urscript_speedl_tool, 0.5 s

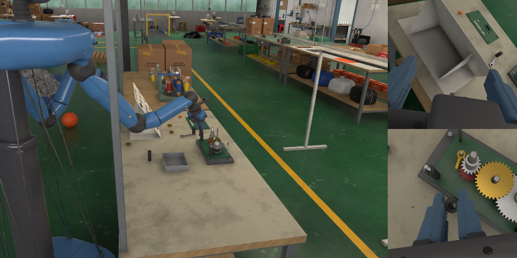R 61 669 1711, 28 87 41, 82 0 -57, 18. L -496 463 1867, 56 54 63, 82 -25 -51, 94. Base. Camera 1621, 1 37 93, 100 -3 0

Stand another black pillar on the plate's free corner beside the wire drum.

speedl(in_tool([-0.003, 0.225, -0.063, -0.26, 0.06, 0.40]), a=5) # right
rq_move(255) # right
speedl(in_tool([0.000, 0.000, 0.000, 0.00, 0.00, 0.00]), a=5) # left
rq_move(0) # left
set_base([0.000, 0.000, 0.000])
